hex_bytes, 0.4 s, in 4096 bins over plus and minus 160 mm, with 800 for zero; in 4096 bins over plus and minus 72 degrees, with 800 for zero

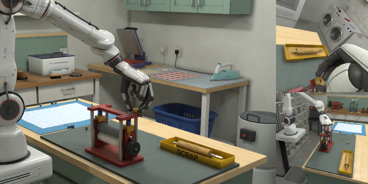R -3 421 1663, -1 100 1, 100 1 -3, 20, tips 20 46 176, 34 87 178, 8 88 178, -14 60 80, -31 59 72. Base. Camera 660, 0 21 98, 100 -1 0

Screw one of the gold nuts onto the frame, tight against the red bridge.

8068058087FD7FCC75F64800800800800800800800800800800800800800800800800800800
